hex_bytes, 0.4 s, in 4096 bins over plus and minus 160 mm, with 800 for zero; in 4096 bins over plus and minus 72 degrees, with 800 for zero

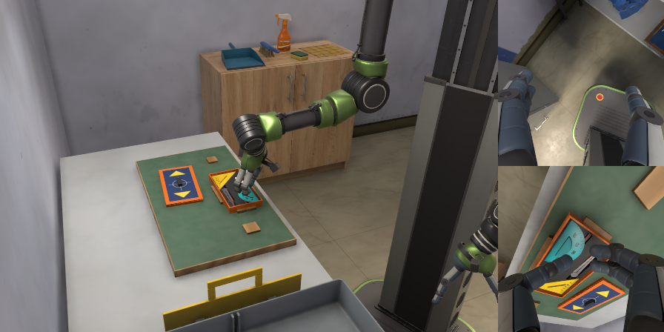R -6 721 1108, -16 99 3, -44 -4 -90, 21, tips 0 -19 130, 12 19 131, -12 19 131. L 529 821 748, -9 88 -47, -84 19 51, 126, tips 0 75 145, 12 -74 147, -12 -74 147. Camera 1555, 0 50 87, 100 0 0

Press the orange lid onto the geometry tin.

66C8346E36EE5A2AB1D288008008008008008008008008007FD7FE7FE800800800000800800800800800800800800800
